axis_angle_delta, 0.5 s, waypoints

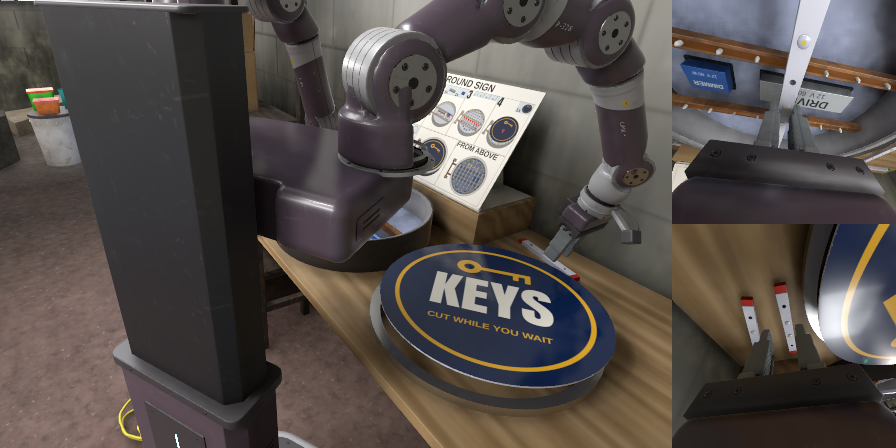R 445 -438 76, 16 28 -95, -87 50 0, 32. L 431 60 78, 27 -15 -95, 50 87 0, 17. Base. Camera -457 -402 530, 78 43 -46, 49 -87 2

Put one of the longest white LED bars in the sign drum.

right position: -0.1 0.0 0.1
left position: 0.0 0.1 -2.9; rotation: -0.32 -0.95 -0.05 0.3; gripper: 0.0
base: 0.0 0.0 0.0
